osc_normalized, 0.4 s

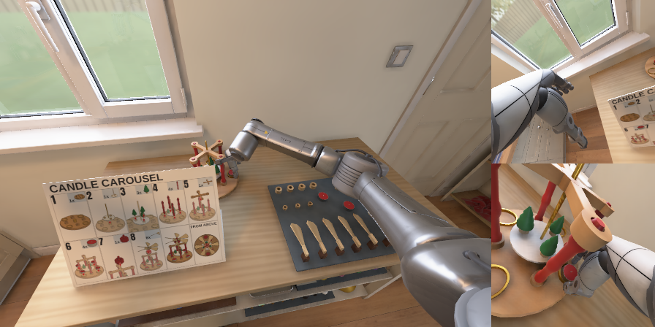R 736 -54 822, 2 -2 -100, 99 17 2, 28, tips 14 20 134, 16 82 136, 7 47 75, -11 46 66. L 455 482 1227, 0 -1 -100, -97 -26 0, 104, tips 9 10 133, 25 -112 135, 6 -113 135, -11 -113 131. Base. Camera 138 -12 1388, 74 -12 -66, -16 -99 0

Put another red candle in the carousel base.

[0.000, 0.000, 0.040, 0.000, 0.000, 0.000, 0.45, 0.000, 0.000, 0.000, 0.000, 0.000, 0.000, 0.000, 0.000, 0.015, 0.006, -0.011, 0.017, 0.000, 0.000, 0.000, 0.000, 0.000, 0.000, -1.00, 0.000, 0.000, 0.000, 0.000, 0.000, 0.000, 0.000, 0.000, 0.000, 0.000, 0.000, 0.000, 0.000, 0.000, 0.000]
